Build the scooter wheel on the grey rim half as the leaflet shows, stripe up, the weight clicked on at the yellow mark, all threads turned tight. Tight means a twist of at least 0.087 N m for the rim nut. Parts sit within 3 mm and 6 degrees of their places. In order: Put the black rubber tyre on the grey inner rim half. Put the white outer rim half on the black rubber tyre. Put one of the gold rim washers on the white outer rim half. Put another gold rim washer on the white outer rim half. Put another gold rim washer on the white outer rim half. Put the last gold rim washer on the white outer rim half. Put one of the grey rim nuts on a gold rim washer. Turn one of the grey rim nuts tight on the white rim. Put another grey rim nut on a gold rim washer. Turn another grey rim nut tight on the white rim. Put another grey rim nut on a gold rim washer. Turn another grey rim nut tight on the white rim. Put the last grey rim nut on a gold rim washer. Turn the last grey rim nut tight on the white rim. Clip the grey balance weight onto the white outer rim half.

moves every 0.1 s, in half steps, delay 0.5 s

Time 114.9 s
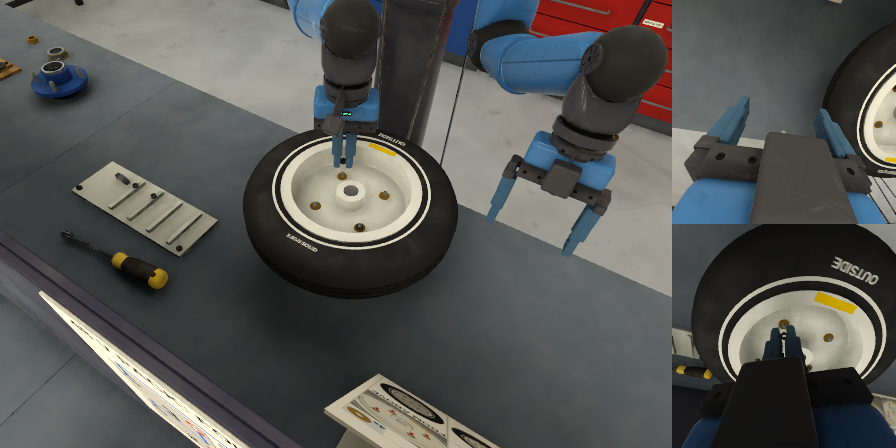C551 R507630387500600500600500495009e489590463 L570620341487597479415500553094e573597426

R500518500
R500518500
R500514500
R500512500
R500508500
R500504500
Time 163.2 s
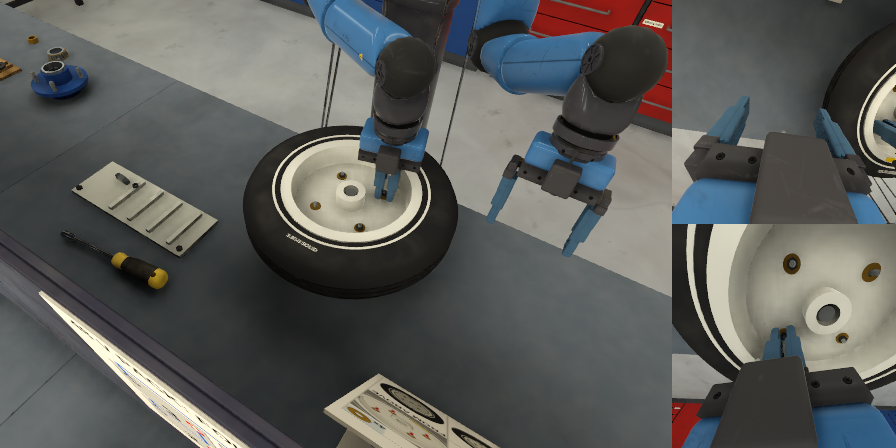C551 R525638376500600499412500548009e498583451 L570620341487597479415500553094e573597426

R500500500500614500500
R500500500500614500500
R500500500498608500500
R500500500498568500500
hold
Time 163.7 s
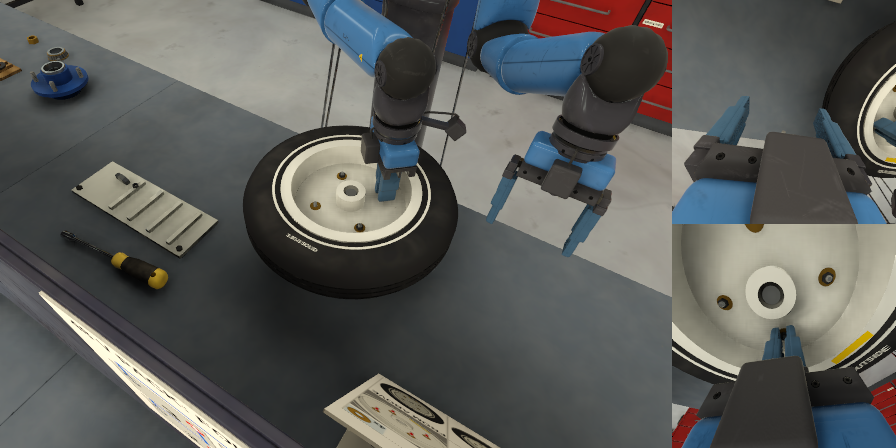C551 R525638376500600500492500600009e498583451 L570620341487597479415500553094e573597426

R500500500500504500500
hold
hold
R500500500500498500510
R500500500500498500509
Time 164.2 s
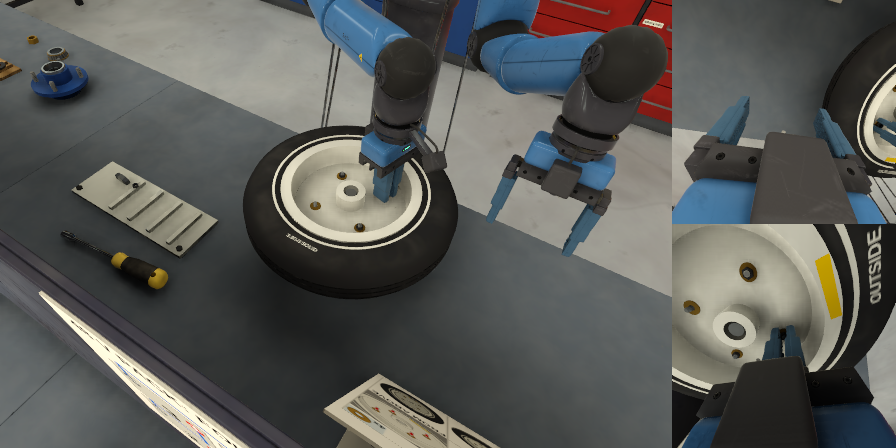C551 R525638376500600500576500565009e498583451 L570620341487597479415500553094e573597426

hold
hold
R500498500500492500500
R500498502500452500500
R500500502500410500500
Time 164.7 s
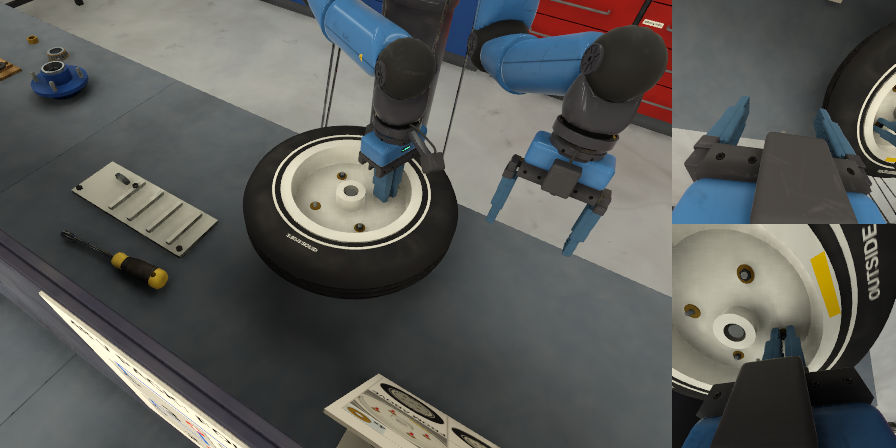C551 R525638376500600500576500564010e498583451 L570620341487597479415500553094e573597426

R500500500500390500500
R500500500500384500500
R500498500500384500500
R500500500500384500500
R500500500500386500500
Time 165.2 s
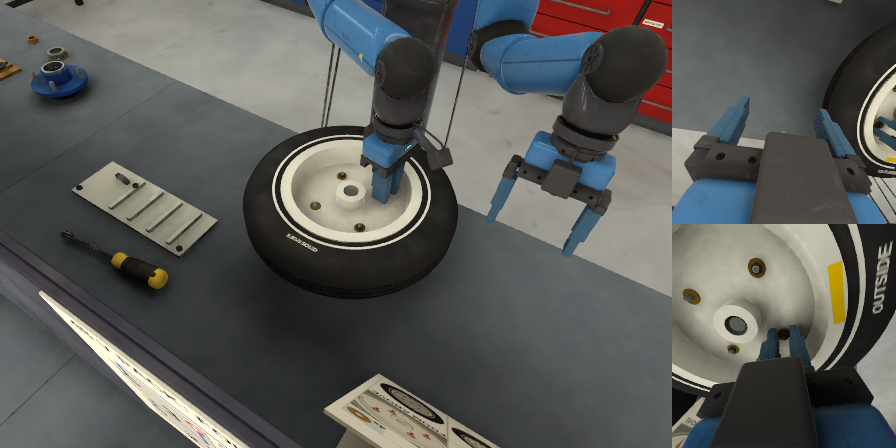C551 R525638376500600500549500587018e498583451 L570620341487597479415500553094e573597426

R500500500500386500500
R500498500500386500500
R500498502500384500500
R500500502500384500500
R500500500500386500500
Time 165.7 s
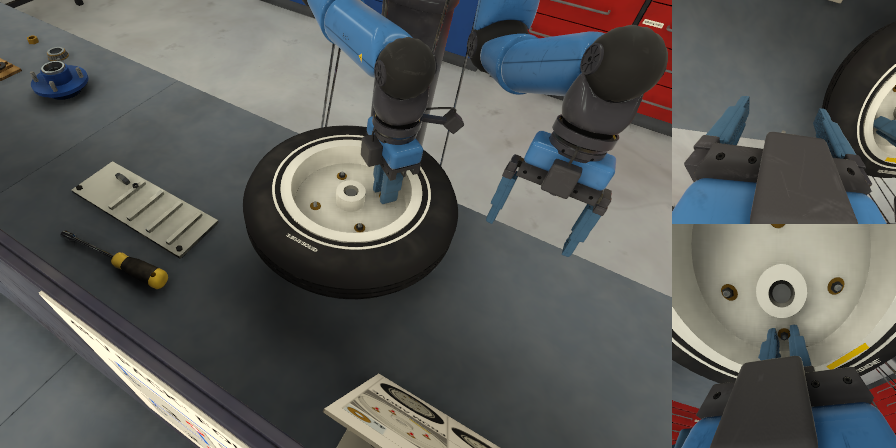C551 R525638376500600500446500584018e498583451 L570620341487597479415500553094e573597426

R500500500500386502500
R500500500500384502500
R500500500500384500500
R500498500500386500500
R500498500500386500500
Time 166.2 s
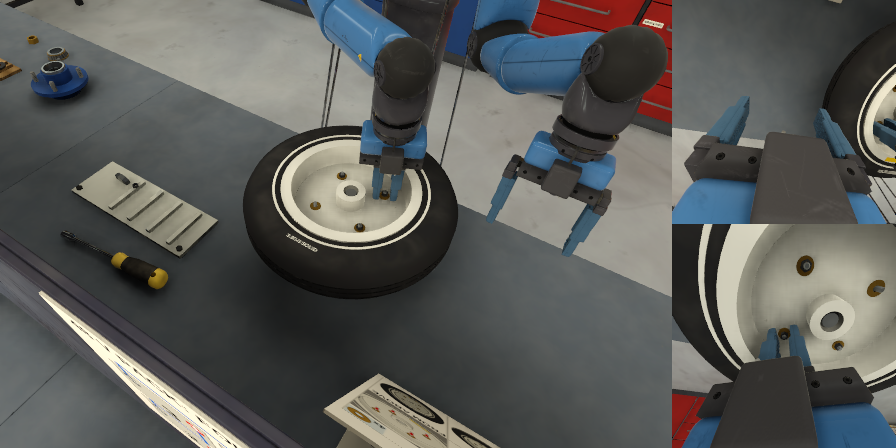C551 R525638376500600500400500501018e498583451 L570620341487597479415500553094e573597426

R500500500500386500500
R498500500500386500500
R500500502500384500500
R500500502500384500500
R500500500500384500500
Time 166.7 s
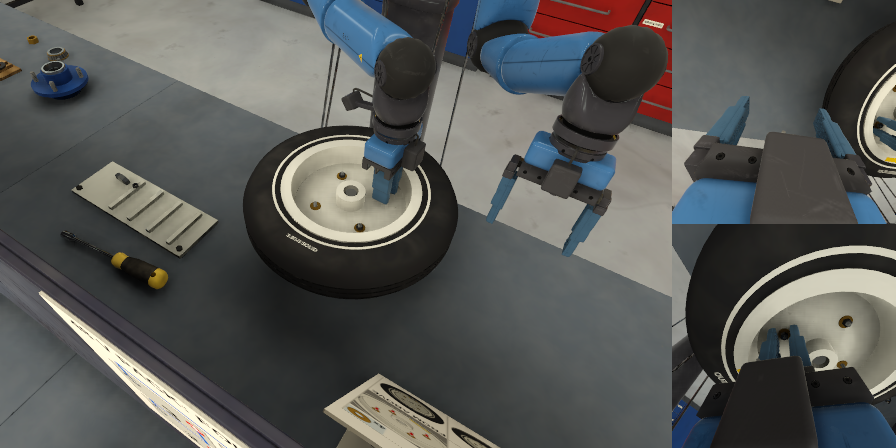C551 R525638376500600500462500407018e498583451 L570620341487597479415500553094e573597426

R500498500498386500500
R500498500498394500482
R500500500500434500500
R500500500500476500500
hold
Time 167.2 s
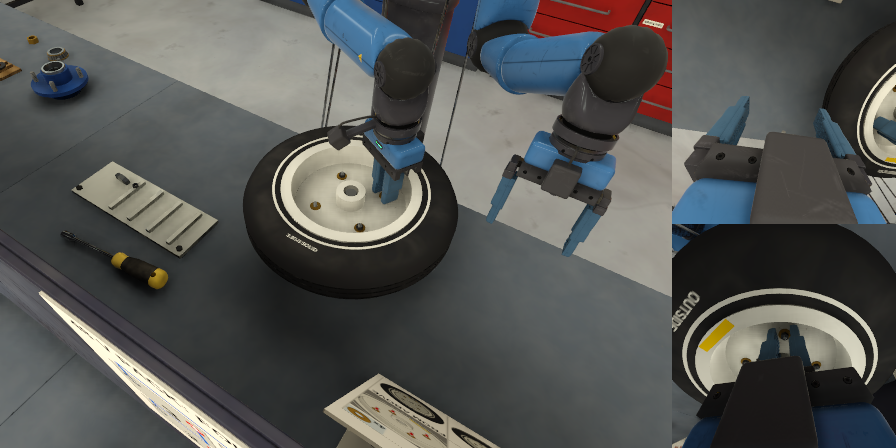C551 R525638376500600500565500424018e498583451 L570620341487597479415500553094e573597426

hold
hold
R500500502500508500500
R500500502500550500500
R500500502500592500500
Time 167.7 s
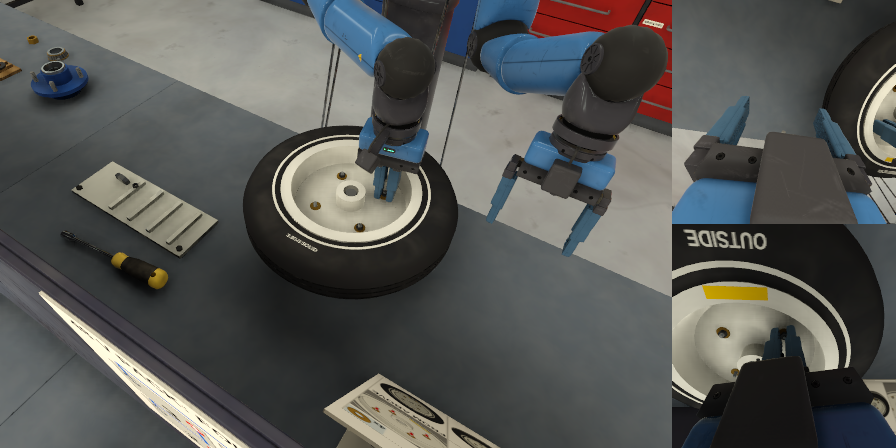C551 R525638376500600500594500466010e498583451 L570620341487597479415500553094e573597426

R500500502500610500500
R500500502502614500500
R500500502502616498500
R500500502500616500500
R500500500500616500500
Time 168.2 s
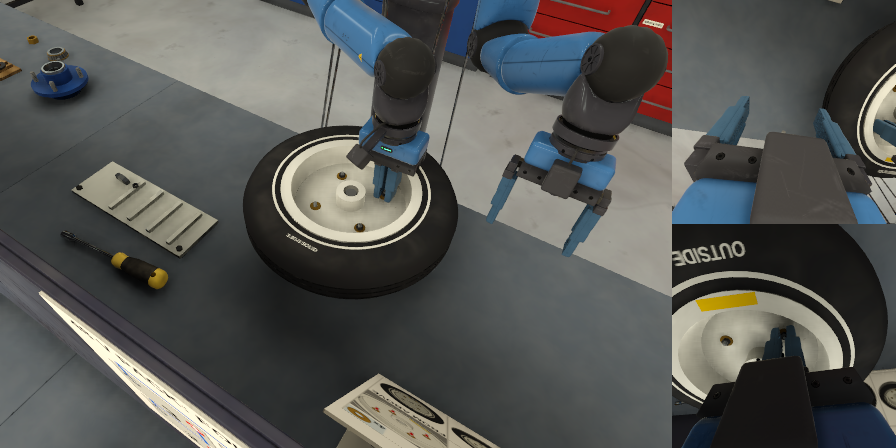C551 R525638376500600499576499435009e498583451 L570620341487597479415500553094e573597426

R500500500500614500500
R500498500500614500500
R500498500500614500500
R500498500500616498500
R500498500500616498500
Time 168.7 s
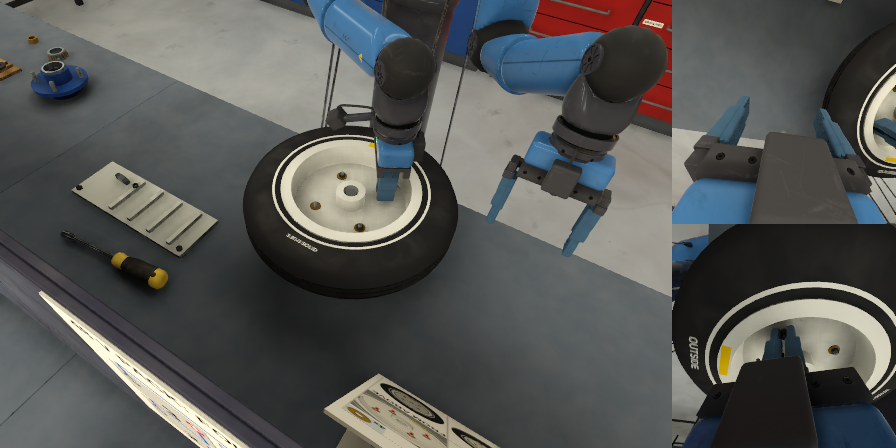C551 R525638376500600500477500403009e498583451 L570620341487597479415500553094e573597426

R500498500500616500500
R500498500500616500500
R500498500500614500500
R500498500500614500500
R500498500500614500500
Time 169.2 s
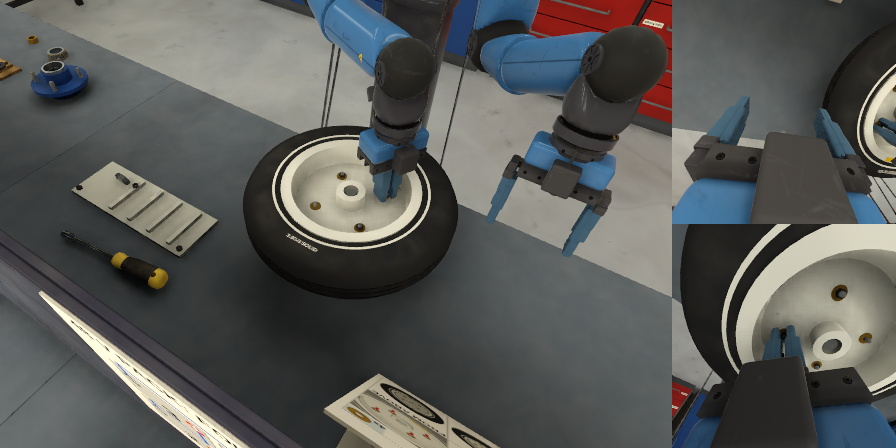C551 R525638376500600500403500475009e498583451 L570620341487597479415500553094e573597426

R498498500500614500500
R498498500498616500500
R498498500498616500500
R498498500500614500500
R498498500500616500500
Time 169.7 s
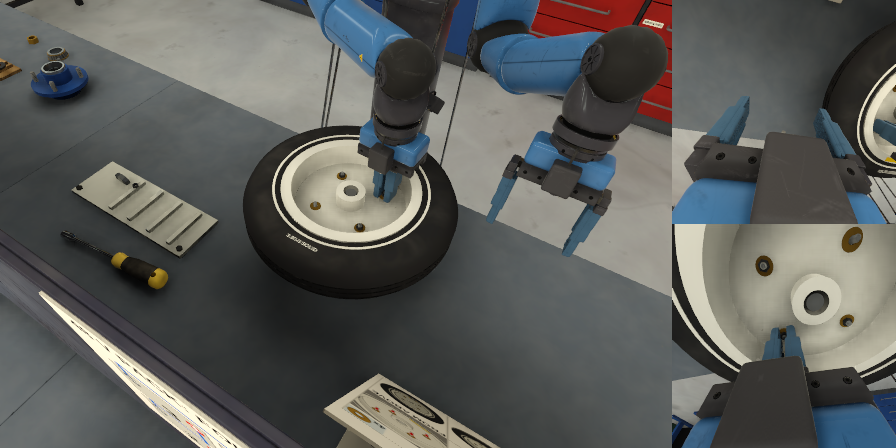C551 R525638376500600500433500574009e498583451 L570620341487597479415500553094e573597426

R498498500500616500500
R498498502500606500500
R498498502500566500500
R498498502500524500500
hold
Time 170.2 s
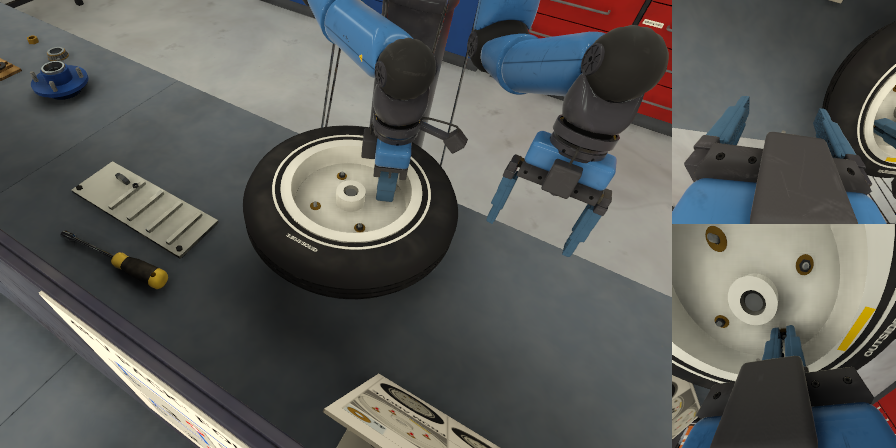C551 R525638376500600500524500597009e498583451 L570620341487597479415500553094e573597426

hold
R498498502500498502510
R498498502500498502509
hold
hold
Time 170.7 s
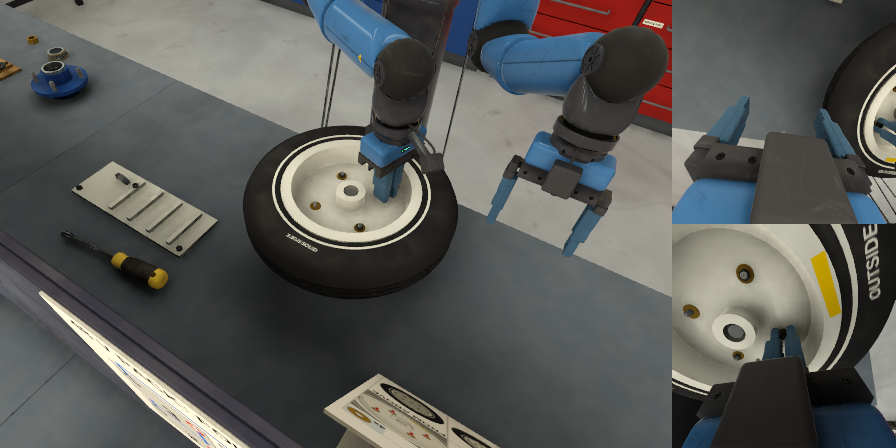C551 R525638376501600500577500564009e498583451 L570620341487597479415500553094e573597426

R500500500500492500500
R502500500500452500500
R502500500500408500500
R500500500500388500500
R500500500500386500500
R500498502500386500500
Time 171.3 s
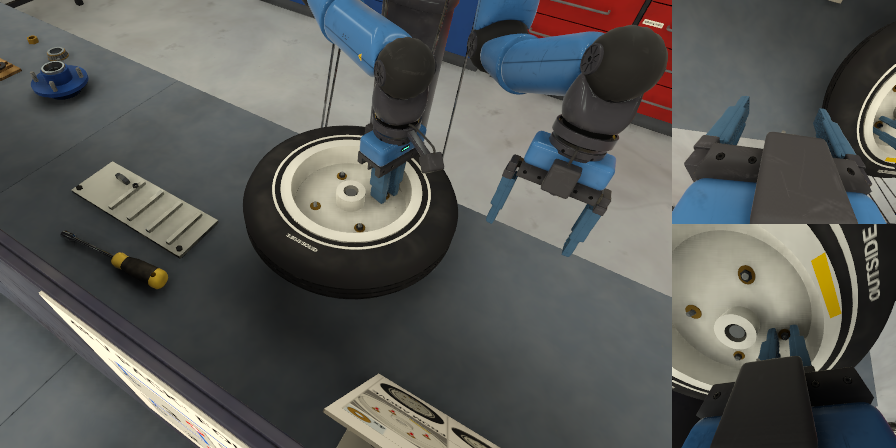C551 R525638376500600500576500565018e498583451 L570620342487597479415500553094e573597426

R500498502500384500500
R500500500500384500500
R500500500500386500500
R500500500500384500500
R500500500500384500500
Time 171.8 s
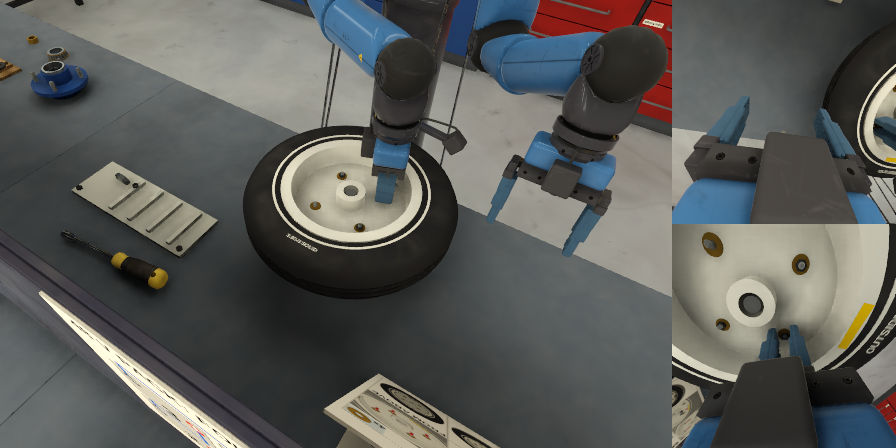C551 R525638376500600500508500600018e498583451 L570620341487597479415500553094e573597426

R500500500500386500500
R500498500500386500500
R500498500500384502500
R500500500500386502500
R500500502500386500500
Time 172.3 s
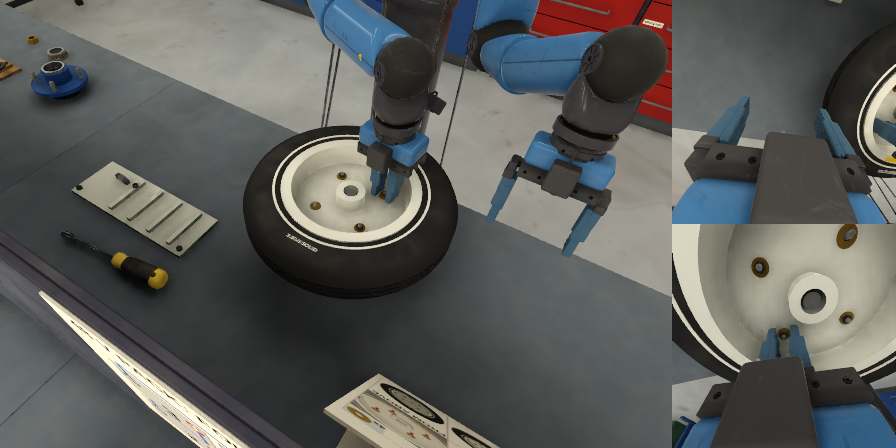C551 R525638376500600500410500543018e498583451 L570620341487597479415500553094e573597426

R500498500500384500500
R500500500500384500500
R500500500500386500500
R500500502500386500500
R500498502500384500500
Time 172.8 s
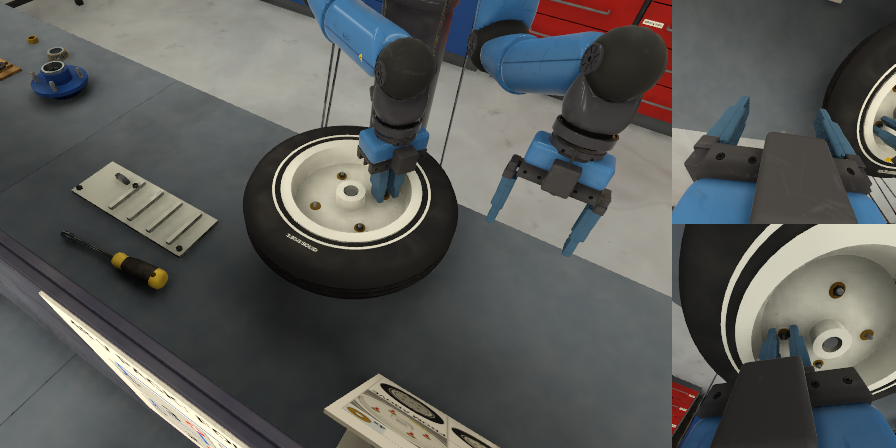C551 R525638376500600500414500449018e498583451 L570620341487597479415500553094e573597426

R500500500500384500500
R500500500498386500500
R500498500498386500500
R500498500500392500482
R500500500500432500500
